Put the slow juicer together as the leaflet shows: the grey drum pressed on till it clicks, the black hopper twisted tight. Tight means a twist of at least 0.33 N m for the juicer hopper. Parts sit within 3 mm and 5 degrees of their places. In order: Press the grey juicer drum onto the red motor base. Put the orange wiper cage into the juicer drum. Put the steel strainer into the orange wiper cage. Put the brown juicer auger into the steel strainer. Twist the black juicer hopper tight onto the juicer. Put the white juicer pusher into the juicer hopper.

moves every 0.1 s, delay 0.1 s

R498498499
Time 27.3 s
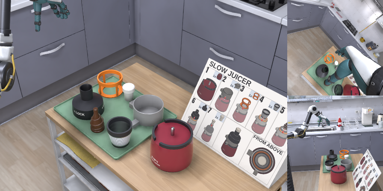C539 R414662553499600500549500587096t515488623i521606624m504606625r487607622l472604602e382676491

Rt500499499i500502499
Rt500492497i500509496m500505498r500503499
Rt498484492i500520489m500514492r500510495l499505497
Rt499480487i500522485m500520486r500514491l499510493
Rt502484487i500517487m500514489r500520485l498517486
Rt502491491i500510490m500511490r500514488l499513488
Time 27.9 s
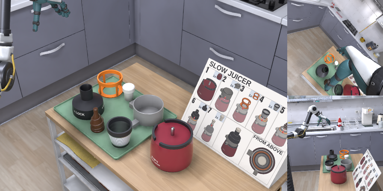C539 R414662553499600500549500587096t514473616i521622617m504619618r487615617l471609599e382676491

Rt500496495i500504495m500506495
Rt498498498r500504497l500505495
Rt499499499l499504495
Rr500501499 B503503502
B512510508
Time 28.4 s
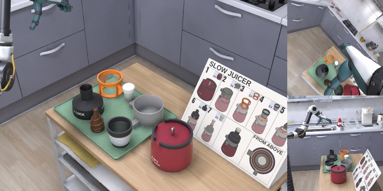C539 R414662553499600500549500587096t514464606i521630607m504630608r487631605l470623586e382676491

Rl500501499 B523518516
B531525522
R498502508 B533528524
B530526521
B522518515
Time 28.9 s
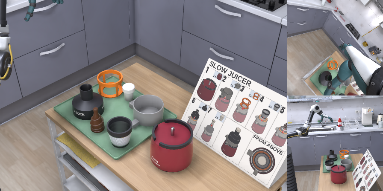C539 R405662569499600500544500590096t515463606i521630607m504630608r487631604l469625583e375676509

B511509508
hold
hold
hold
hold
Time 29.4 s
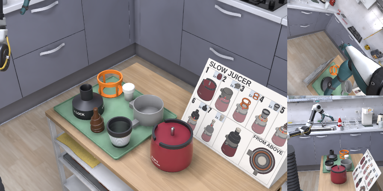C539 R398661581500600500541500591096t515463606i521630607m504630608r487631604l469625583e371677517

hold
hold
hold
hold
hold
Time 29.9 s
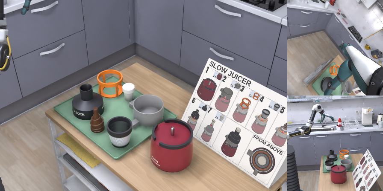C539 R398662582499600500541501591096t515463606i521630607m504630608r487631604l469625583e372676517

hold
R509506496500504500500
R520515492500508500500
R531524488500510500500
R537528485500510500500
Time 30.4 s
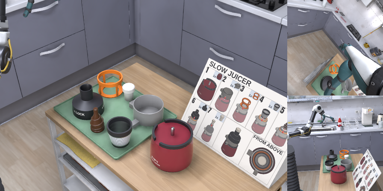C539 R402665581499600500546500589096t515463606i521630607m504630608r487631604l469625583e373679517

R541532483500511500500
R541532484500511499500
R540531484500512499500
R540531484500512500500
R540531484499512500500
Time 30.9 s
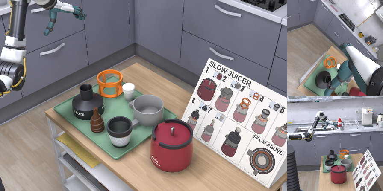C539 R423681573499600500562500578096t515463606i521630607m504630608r487631604l469625583e382695513

R540532484499512499500
R540532484500512499500
R540532484500512499500
R541531484500512500500
R541532484500513500500
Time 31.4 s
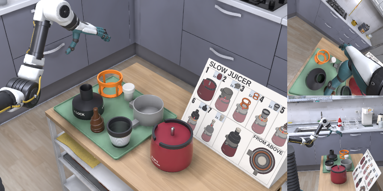C539 R443697566500600500576500565096t515463606i521630607m504630608r487631604l469625583e394707506

R540531484500513499500
R539531485500512499500
R539531485500512500500
R540531484500512500500
R541532484500512499500
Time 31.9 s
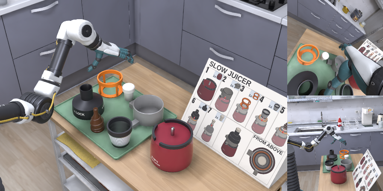C539 R467716558499600500590501544096t515463606i521630607m504630608r487631604l469625583e406715496

R541531484500512499500
R540531484500512499500
R540531484500512499500
R539532484500511499500
R537531485501509499500
